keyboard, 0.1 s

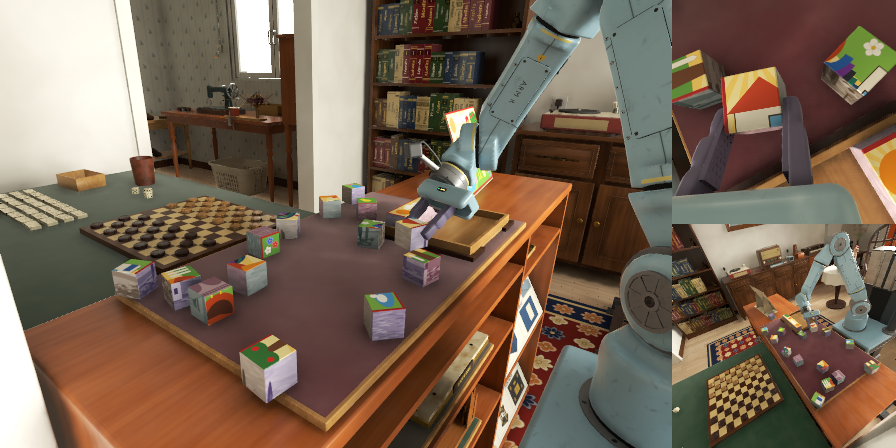R 129 243 669, -67 61 -42, -53 0 85, 39. Base. Camera 309, 0 34 94, 100 0 0

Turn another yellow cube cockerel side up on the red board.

> f4 x10
